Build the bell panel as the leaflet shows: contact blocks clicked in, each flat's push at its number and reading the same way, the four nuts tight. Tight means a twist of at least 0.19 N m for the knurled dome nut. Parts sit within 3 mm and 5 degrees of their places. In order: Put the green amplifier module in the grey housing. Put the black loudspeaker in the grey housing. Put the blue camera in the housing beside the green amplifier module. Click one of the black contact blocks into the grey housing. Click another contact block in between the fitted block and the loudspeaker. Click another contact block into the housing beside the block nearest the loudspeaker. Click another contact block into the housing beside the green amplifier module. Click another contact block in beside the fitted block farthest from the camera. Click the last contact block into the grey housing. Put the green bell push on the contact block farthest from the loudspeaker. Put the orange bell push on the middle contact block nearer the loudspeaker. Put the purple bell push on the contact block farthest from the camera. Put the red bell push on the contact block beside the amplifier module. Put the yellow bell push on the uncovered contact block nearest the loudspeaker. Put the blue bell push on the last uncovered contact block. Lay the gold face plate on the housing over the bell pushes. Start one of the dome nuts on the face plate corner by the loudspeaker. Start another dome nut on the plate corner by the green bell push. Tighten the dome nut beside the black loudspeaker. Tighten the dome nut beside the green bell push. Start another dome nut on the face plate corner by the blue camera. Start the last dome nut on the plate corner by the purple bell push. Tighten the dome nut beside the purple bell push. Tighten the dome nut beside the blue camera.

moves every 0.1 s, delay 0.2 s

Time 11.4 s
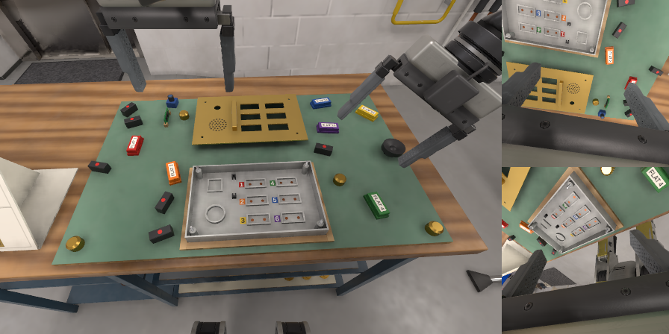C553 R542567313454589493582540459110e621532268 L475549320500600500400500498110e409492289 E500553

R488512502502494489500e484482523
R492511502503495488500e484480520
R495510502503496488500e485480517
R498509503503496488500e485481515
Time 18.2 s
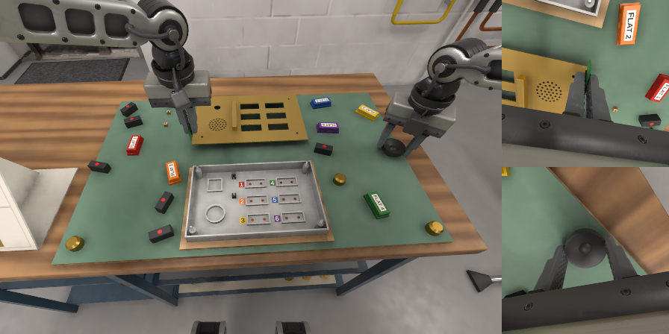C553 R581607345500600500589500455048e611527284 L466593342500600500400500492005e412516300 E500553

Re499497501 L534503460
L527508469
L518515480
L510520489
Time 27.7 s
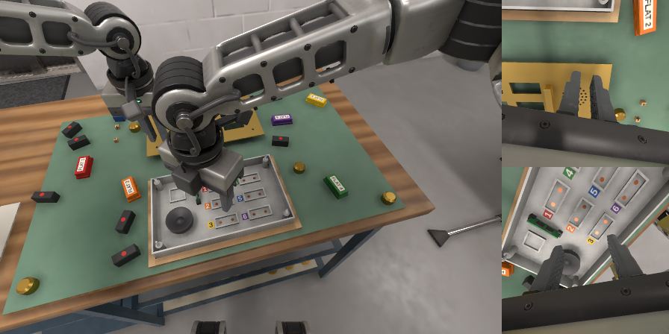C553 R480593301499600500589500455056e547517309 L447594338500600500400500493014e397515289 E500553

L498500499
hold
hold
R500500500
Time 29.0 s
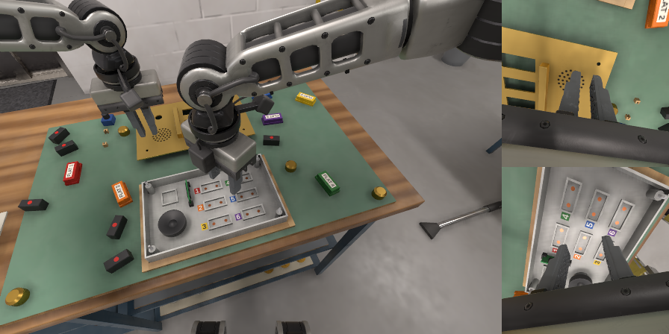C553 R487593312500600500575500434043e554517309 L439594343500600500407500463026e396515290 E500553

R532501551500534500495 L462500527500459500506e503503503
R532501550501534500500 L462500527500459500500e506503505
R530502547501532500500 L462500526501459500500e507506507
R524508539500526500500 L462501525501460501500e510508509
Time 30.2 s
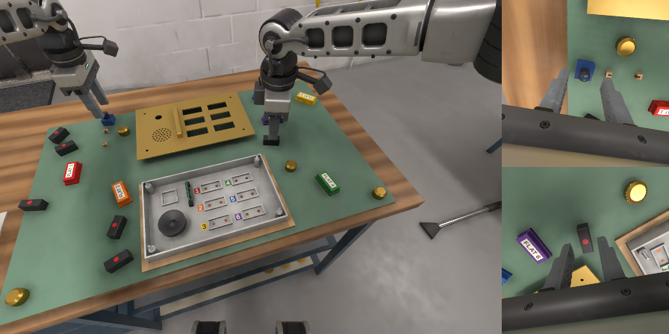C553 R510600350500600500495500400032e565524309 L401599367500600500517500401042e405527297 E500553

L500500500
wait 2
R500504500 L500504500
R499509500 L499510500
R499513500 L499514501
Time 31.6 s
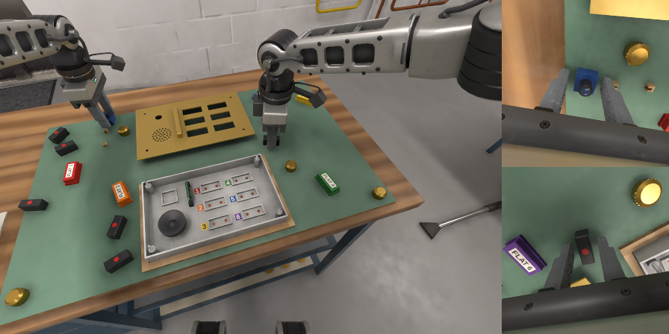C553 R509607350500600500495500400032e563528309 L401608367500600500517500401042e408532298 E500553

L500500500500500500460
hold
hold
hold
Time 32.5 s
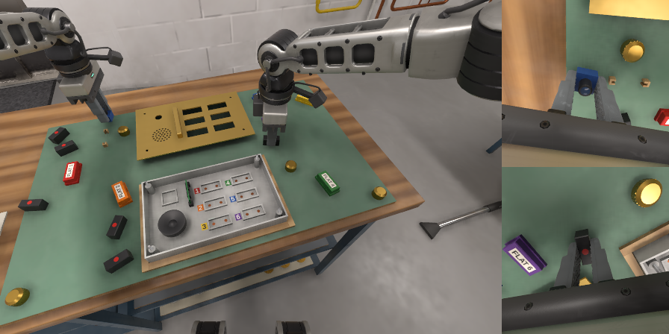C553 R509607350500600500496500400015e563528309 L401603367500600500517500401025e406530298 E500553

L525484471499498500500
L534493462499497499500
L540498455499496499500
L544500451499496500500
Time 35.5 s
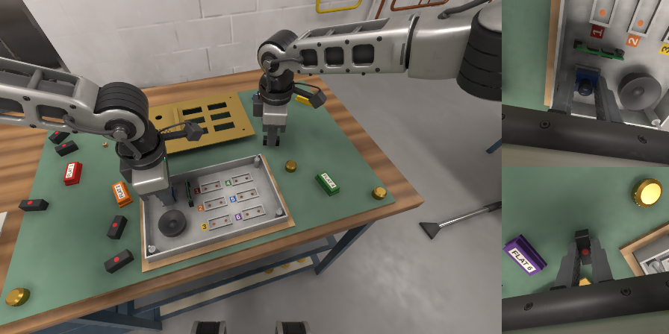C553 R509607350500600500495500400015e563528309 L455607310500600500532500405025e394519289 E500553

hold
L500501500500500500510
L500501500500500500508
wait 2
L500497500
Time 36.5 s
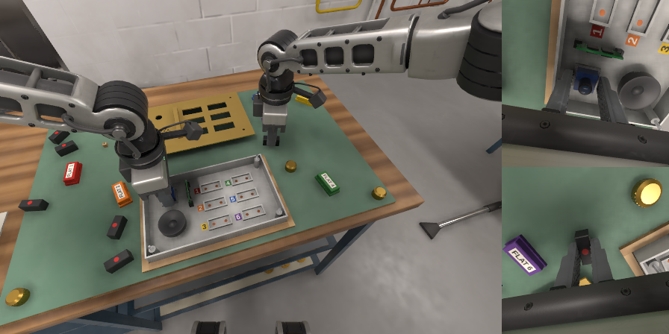C553 R509607350500600500496500400015e563528309 L455605310500600500532500405033e394518288 E500553

R499470494500499500500 L492480494500488500500
R496469484500497500500 L487489490500480500500
R492478470499493500500e510480496 L482496486500472500500
R490489456499490500500 L478500482500465500500e480501477
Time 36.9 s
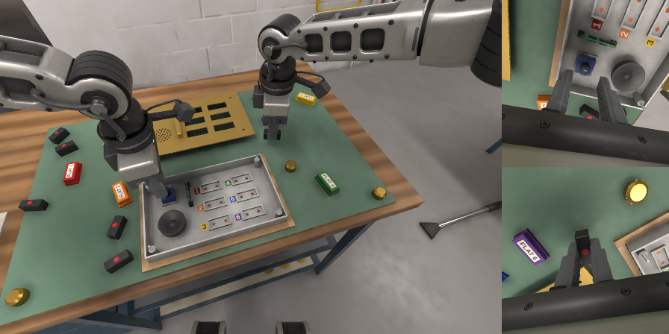C553 R509599349500600500496500400015e565524309 L453595309500600500540500408033e391514284 E500553

R487496444499488500500 L476501480500461500500e480502474
R485499438500487500500 L476500480500460500500e478508470
R484500437500486500500 L476501481500461500500e477517467
R486502442499487500500 L478504483500465500500
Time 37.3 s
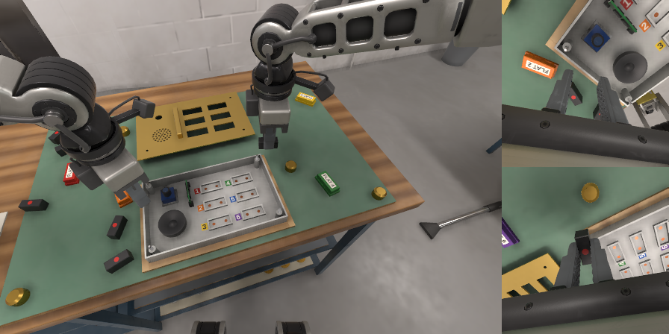C553 R505593332500600500509500400015e570516307 L445594302500600500578500438033e383515274 E500553

R488506452499489500500 L482509487499472500500
R492513467499492500500 L488512491499481500500
R495521481 L494512495500490501500
R498523491500498500500 L498508498500496501500
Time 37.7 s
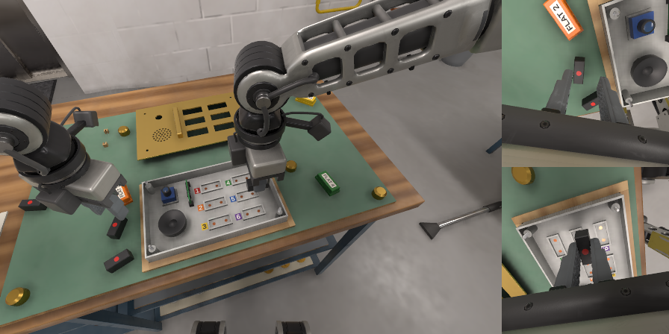C553 R500594308500600501528501404015e568514307 L436596294500600500599500484033e375521262 E500553

R500518497500499500500
R500510500 L500501500
L500500499500500500500
R500501501
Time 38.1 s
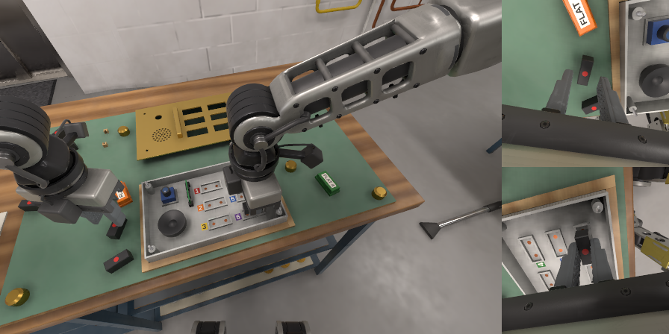C553 R499602302500600500532500405015e564518308 L434599293500600500600500493033e374523260 E500553

L500500500
hold
R500501500 L500503501
R499502500 L499507500
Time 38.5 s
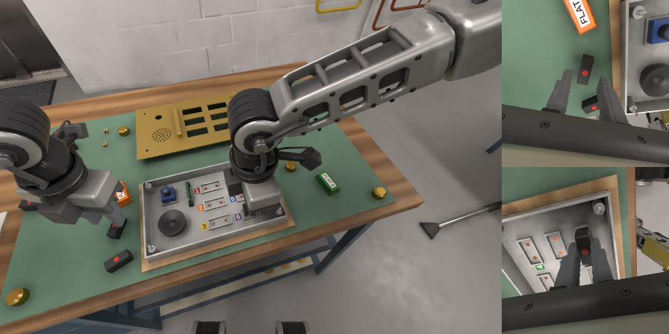C553 R499603302500600500532500405015e564519308 L434600293500600500600500494033e374523260 E500553

R499504500 L499511500e500508501
R499505500 L500514500e500510502
R500505500 L500514500
R500504500 L500512500
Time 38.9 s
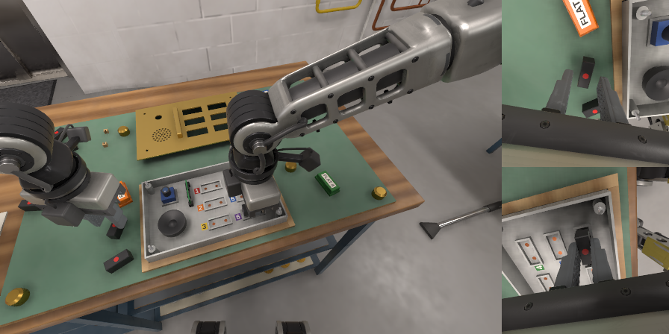C553 R498604302500600500532500405015e564520309 L434602293500600500600500493033e374524261 E500553

R500506500 L500508500500500500467
R500511500
R500514500
R500516500
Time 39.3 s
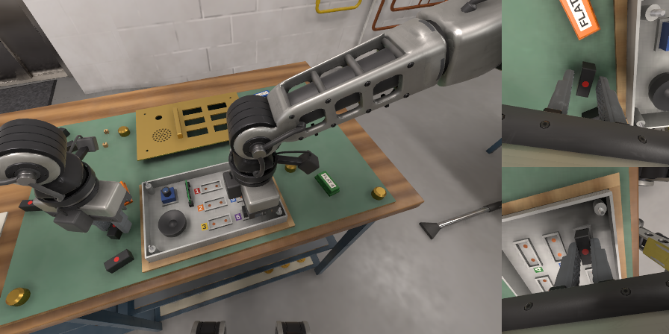C553 R498606303500600500532500405015e564521309 L434607293500600500600500493016e374527262 E500553

R500512500
R500503500
R500501500
R500500500
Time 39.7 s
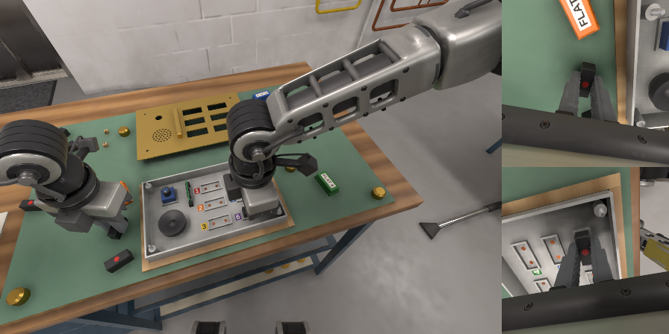C553 R498607303500600500532500405015e563522309 L434608293500600500600500493015e374527262 E500553

hold
hold
R500500500500500500510
R500500500500500500508
hold
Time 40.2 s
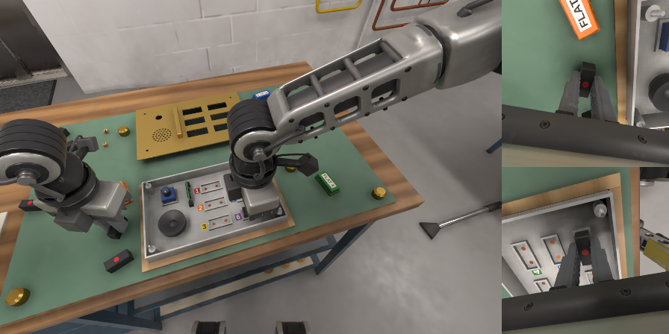C553 R498607302500600500532500405015e563521309 L434607293500600500600500493015e374527262 E500553

hold
R500497501
R500492501
R500484501
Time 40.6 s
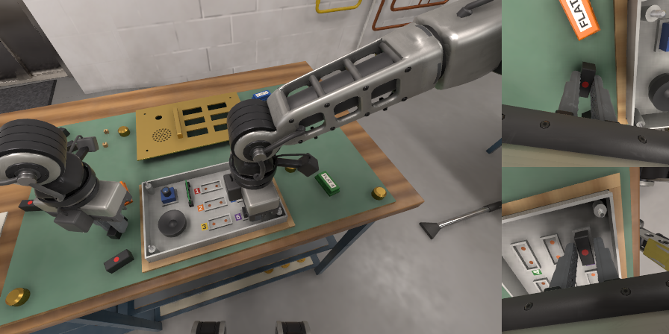C553 R498607302500600500532500405023e563521309 L434607293500600500600500493015e374527262 E500553

R501474501
R504472506 L500497500
R509478513e513486495 L500490500
R516488524e517493495 L502479501500501500500
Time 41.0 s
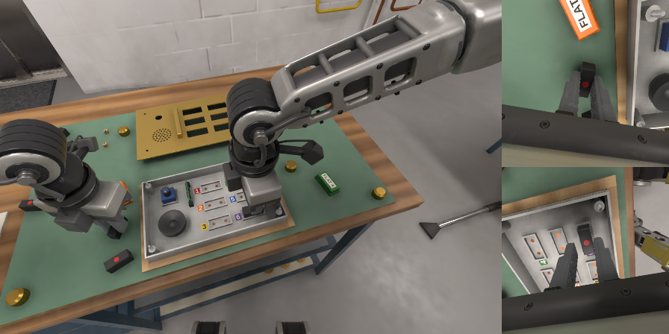C553 R499598303500600500532500405023e565518308 L434607293500600500600500493015e374527262 E500553

R523495534e523497494 L506469501500504500500
R529499542 L517469501500511500500
R532500546 L531478502500521500500
R530501545 L544489503500531500500e530484548
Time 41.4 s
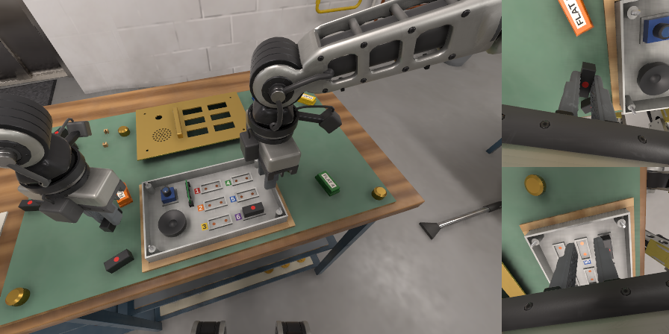C553 R506593315500600500532500405023e572514306 L436597293500600500599500489015e374524260 E500553

R526501539 L555496504499539500500
R520500529 L561499504499543500500
R514500519 L564501504500545499500
R507500510 L559503503500541499500e556498542
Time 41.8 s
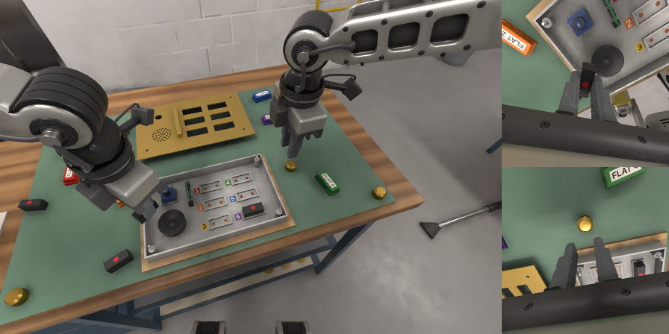C553 R518593333500600500532500405023e580516304 L456593295499600500583501444015e385518279 E500553

R502500504 L549505503500534499500e548500530
R500500501 L535511503500525499500
L521521502500515499500
L509523501500506499500
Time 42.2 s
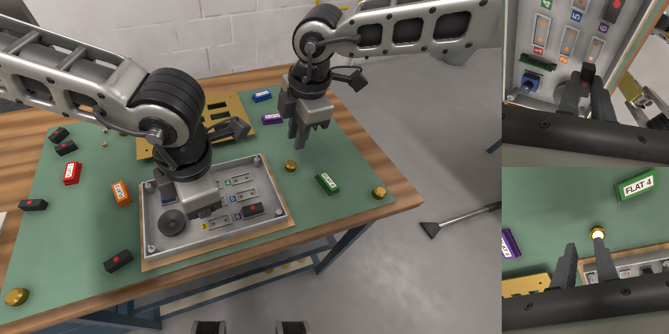C553 R521593337500600500532500405023e581517304 L479594297499600500540500408015e408517298 E500553

L502518500
L500511500
hold
hold
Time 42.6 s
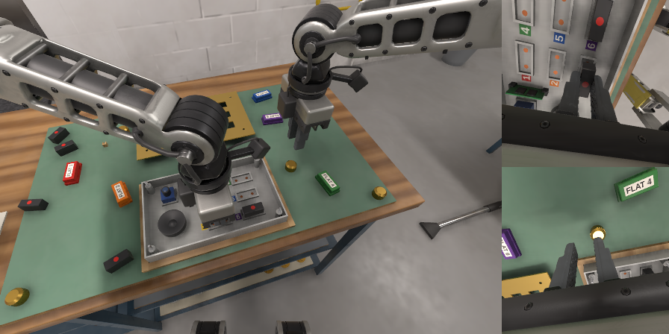C553 R521593337500600500532500405023e581517304 L482602297500600500532500405015e415522302 E500553

hold
L499502500
L499503500500501500500
L500504500
L500505500
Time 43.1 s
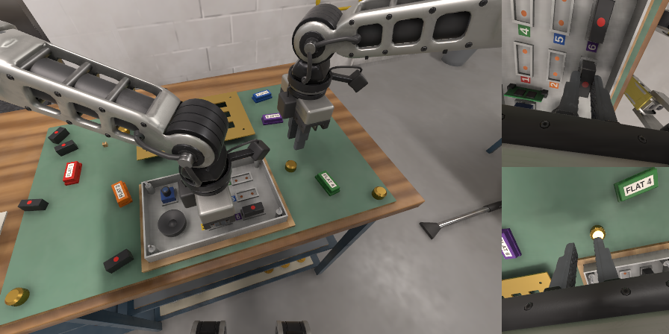C553 R521593337500600500532500405023e581517304 L482603297500600500532500405015e415523302 E500553

L500505500
L500505500
L500508500
L500510500
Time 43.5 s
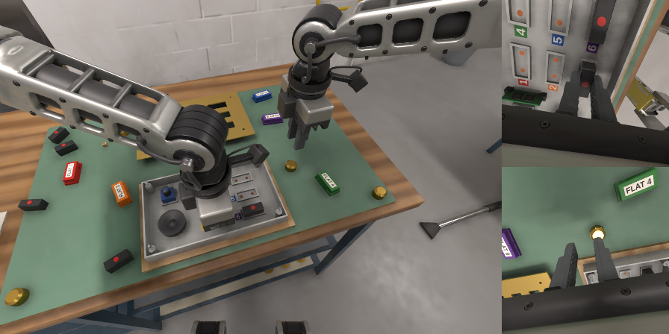C553 R521593337500600500532500405023e581517304 L482605297500600500531500405015e415524302 E500553

L500512500
hold
L499507500
L499503500
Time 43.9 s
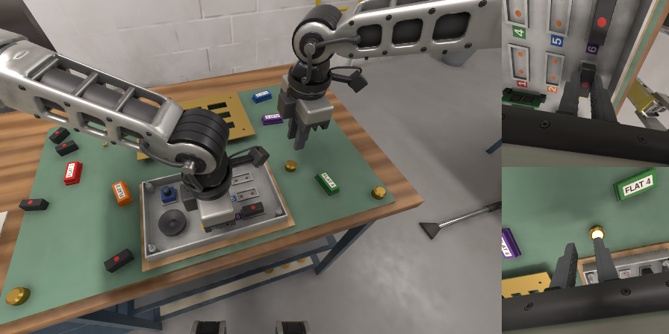C553 R521593337500600500532500405023e581517304 L482606297500600500531500405015e415525303 E500553

L499502500
hold
hold
hold
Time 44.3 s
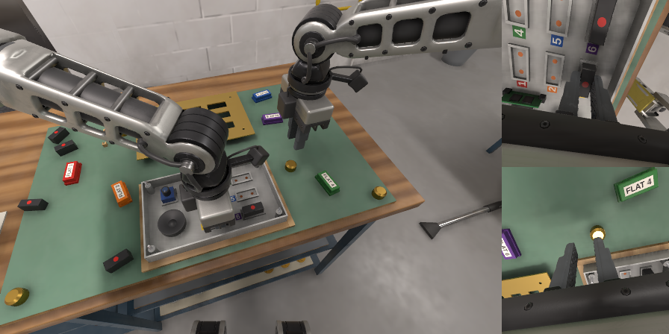C553 R521593337500600500532500405023e581517304 L482606297500600500531500405015e415525302 E500553

L500500500
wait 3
L500500500500500500510
L500500500500500500508
hold
hold
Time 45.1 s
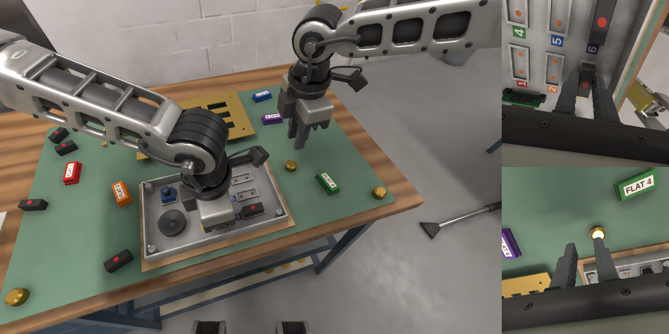C553 R521593337500600500532500405023e581517304 L482606297500600500531500405025e415525302 E500553

hold
R505500502 L500496500
R511500504 L499490500
R522500507 L498481501
R531500509 L497473502500499500503
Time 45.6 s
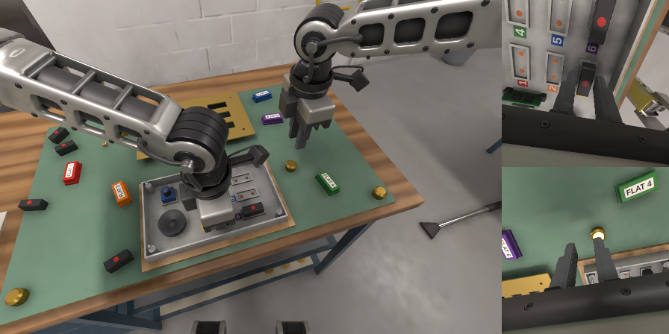C553 R522593337500600500532500405023e582517304 L482605297500600500531500405023e415524302 E500553

R529500509 L490476505
R521500507 L479485510500498501500
R510501504 L465493516500496500500
R503500501 L455498522500495500503
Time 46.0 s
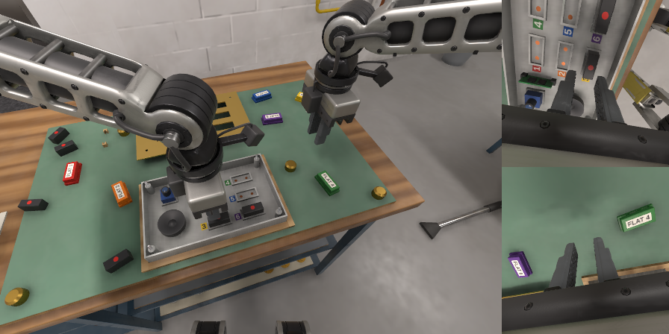C553 R533593341500600500532500405023e588518301 L479595299500600500532500405026e411519300 E500553

L448500525500494500500
R500500500 L446500527500494500503e461500467
L444500527500494501500e467500468
L444500527500494501500e473501470
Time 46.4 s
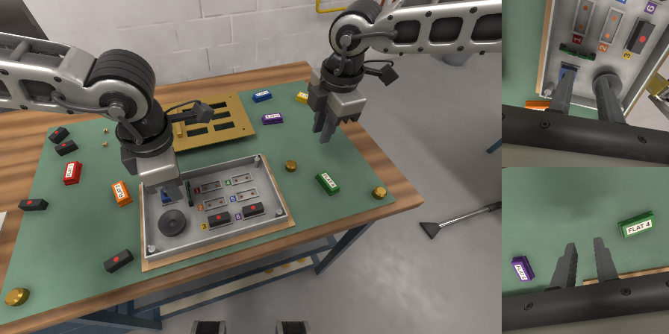C553 R535593341500600500532500405023e590518300 L459594308501600500540500408032e395519289 E500553

L444500527500494501500
L445500527500494500500
L445500527500494500500
L444500528500494501500
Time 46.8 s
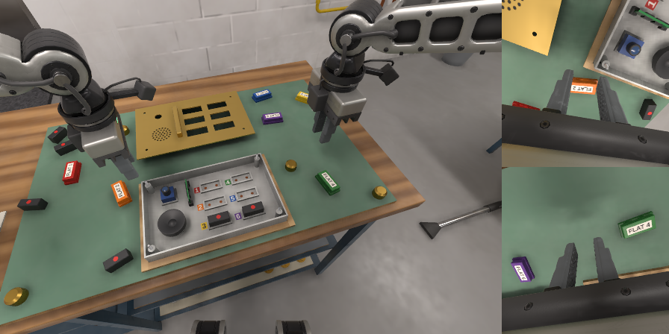C553 R535593341500600500532500405023e590518300 L435594319500600500547500412032e383519276 E500553

L444500528500494501500
L445500527500494500500
L446501526500494500500e500500500
L448501526500494501500
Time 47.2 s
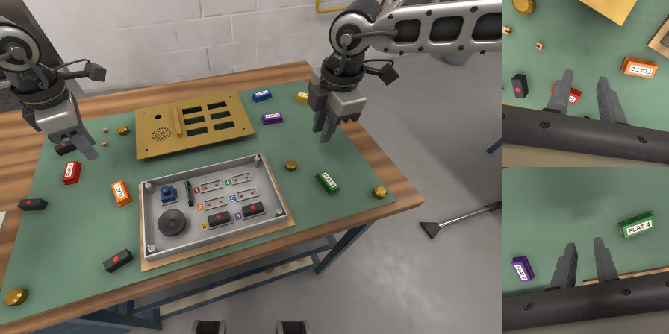C553 R535593341500600500532500405023e590518300 L411594330500600500555499417032e378522269 E500553

L455504523501495501500
L465510517501496501500
L478512511
L489511506
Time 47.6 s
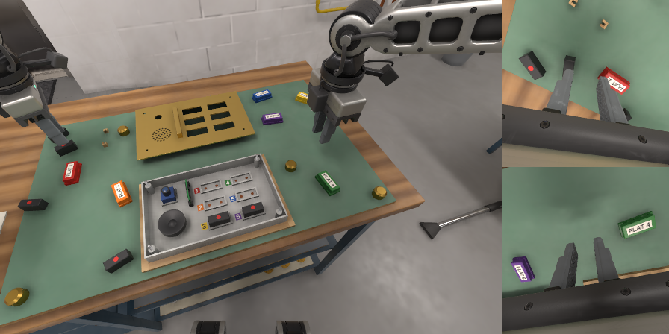C553 R535593341500600500532500405023e590518300 L390595339500600500562499421032e379523270 E500553

L496507503
L499503501500499500500
hold
hold
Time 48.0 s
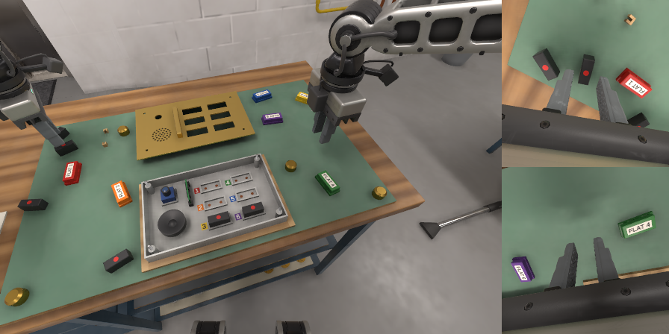C553 R535593341500600500532500405023e590518300 L385599342500600500563500422032e380525273 E500553

L501504500
L501509499
L501514499
L500515500
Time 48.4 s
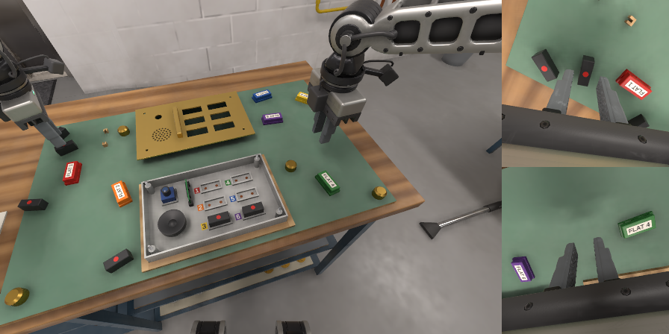C553 R535593341500600500532500405023e590518300 L386600342500600500563500423032e380525273 E500553

L500514500
L500510500
L500505500
hold
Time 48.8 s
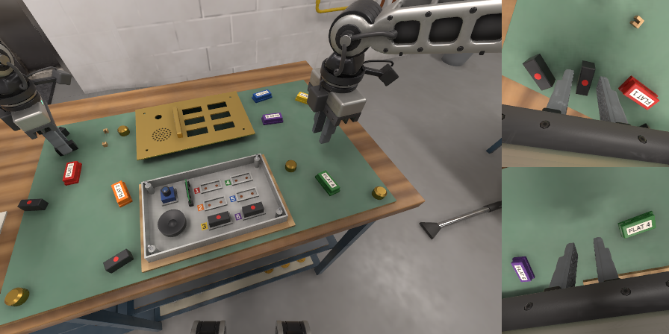C553 R535593341500600500532500405023e590518300 L386606342500600500563500423032e381527274 E500553

hold
L500500500500500500468
hold
hold
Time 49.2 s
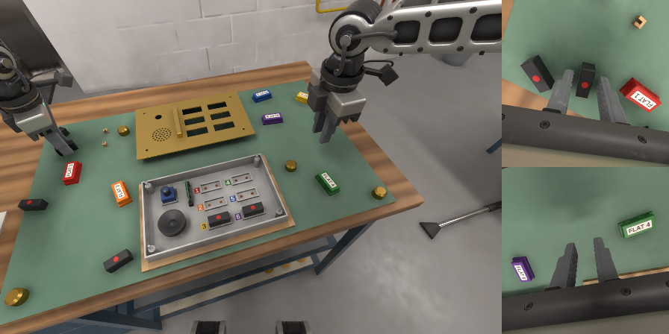C553 R535593341500600500532500405023e590518300 L386607342500600500563500423030e381528274 E500553

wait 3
L501494500
L501486500
L503474499
L507468497
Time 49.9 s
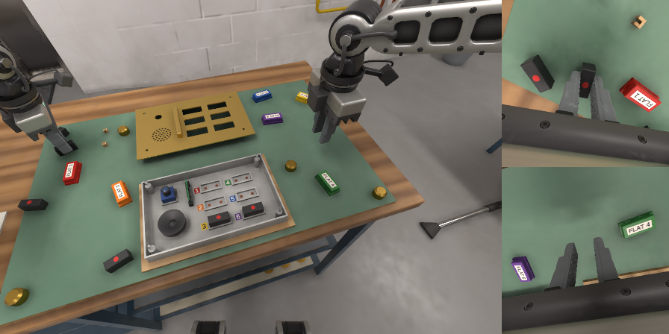C553 R535593341500600500532500405023e590518300 L386606342500600500563500423015e381527274 E500553

L519472493500502500500
L531482488500504500500e497489494
L544491483500505500500
L553497479500506500500
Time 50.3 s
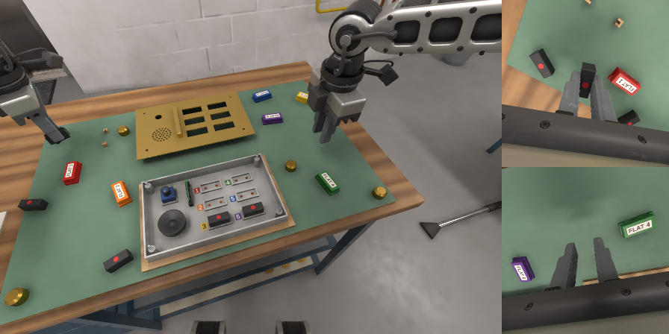C553 R535593341500600500532500405023e590518300 L390595340500600500562500422015e379524271 E500553

L558500477499507500500
L559500476499507499500
L559500476499506499500
L560500477500506499500e512493517
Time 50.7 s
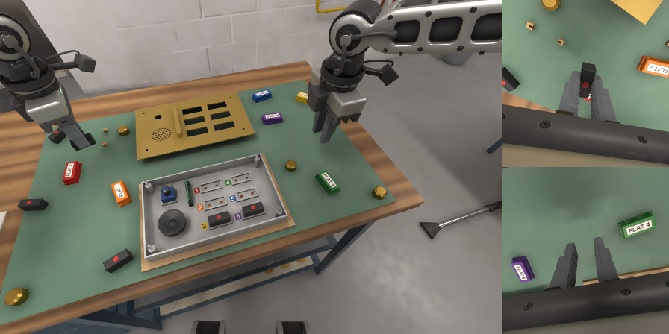C553 R535593341500600500532500405023e590518300 L411592332499600500555501417015e379521270 E500553

L560501477500507500500e519492524
L559501476500507500500e522494526
L559500476500507499500e526496528
L559500477500507499500e531496530
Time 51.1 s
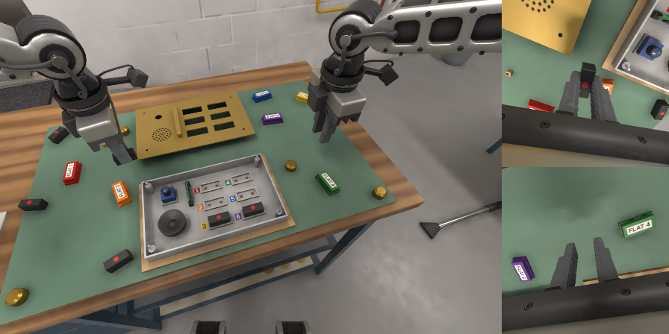C553 R535593341500600500532500405023e590518300 L437592323499600500547501412015e384519278 E500553

L558500478499507499500e537496531
L555501478499506500500
R500499500 L547504481500505500500
L536510485500504499500
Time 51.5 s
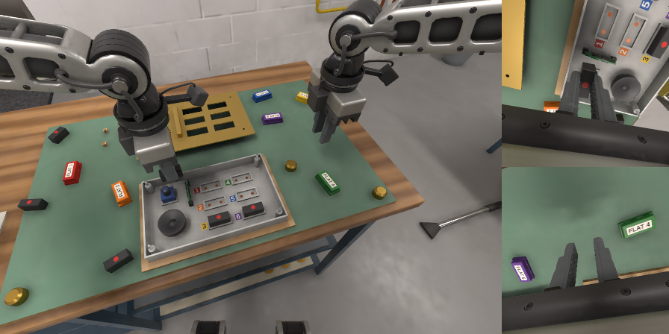C553 R535593341500600500532500405023e590518300 L462593313500600500538500407015e397517291 E500553

L521517492500503499500
L510522496
L503520499
L501514500
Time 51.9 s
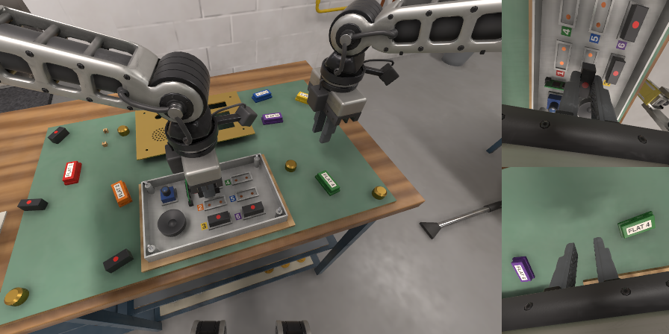C553 R535593341500600500532500405023e590518300 L478597307500600500532500405015e410519299 E500553

L500507500
hold
hold
hold
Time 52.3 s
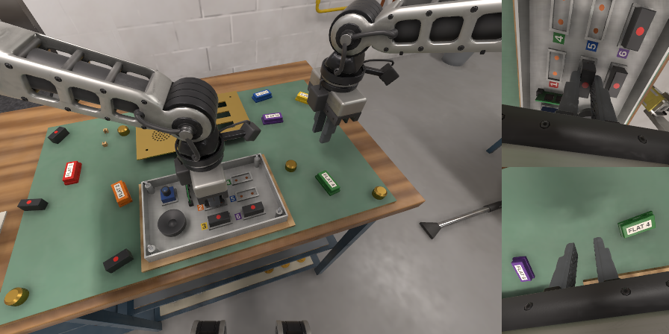C553 R535593341500600500532500405023e590518300 L479603307500600500532500405015e412522301 E500553

L500501500
L500503501
L501504501
L501504500
L500505499
L500505500
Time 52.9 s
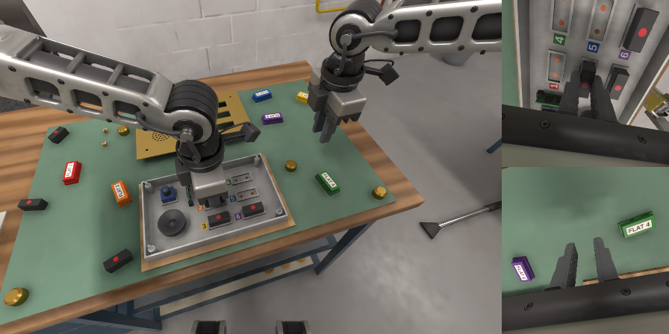C553 R535593341500600500532500405023e590518300 L479604307500600500532500405015e412523301 E500553

L500508500
L500510500
L499511500
hold
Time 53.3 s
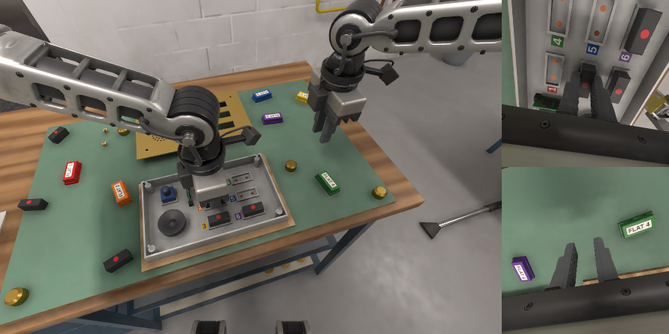C553 R535593341500600500532500405023e590518300 L479606307500600500532500405015e413524301 E500553

L500506500
L500502500
L500501500
hold
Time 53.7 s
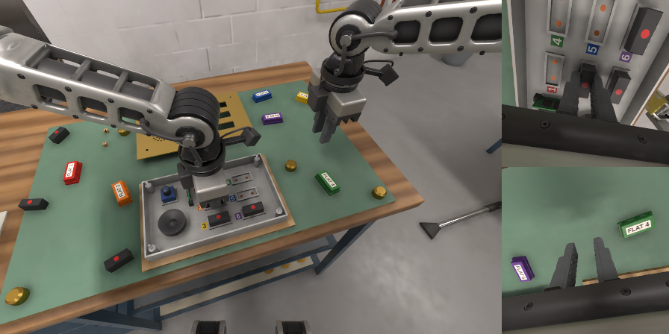C553 R535593341500600500532500405023e590518300 L479606307500600500532500405015e413524301 E500553

hold
hold
L500501500500500500510
L500501500500500500508
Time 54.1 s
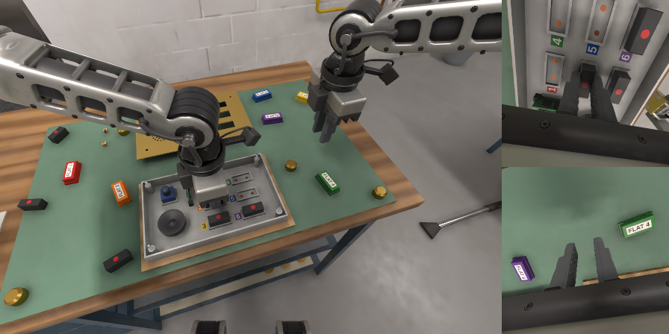C553 R535593341500600500532500405023e590518300 L479606307500600500532500405015e412524301 E500553

L500499500
L500493500
L499486501
L498477501500499500500e496484497
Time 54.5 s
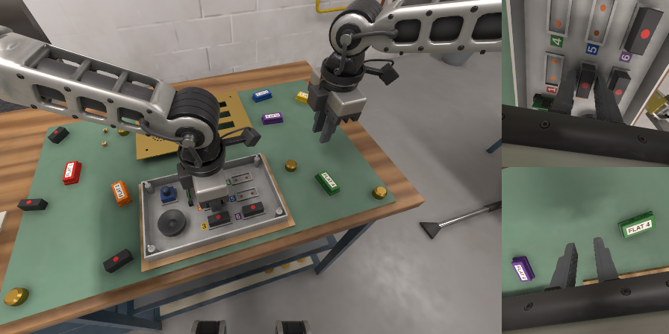C553 R535593341500600500532500405023e590518300 L479606307500600500532500405025e413524301 E500553

L495472502500498500500
L485477507500496500500
L473488513500493500504
L459495519500489500500
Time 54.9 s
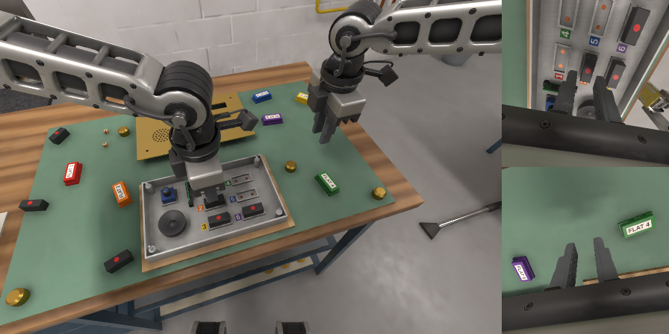C553 R535594341500600500532500405023e590518300 L477597308500600500534500406023e410519300 E500553

L450499523500486500503
L444500525500485500500
L442501527500485500500
L441500527500484500500e475500474
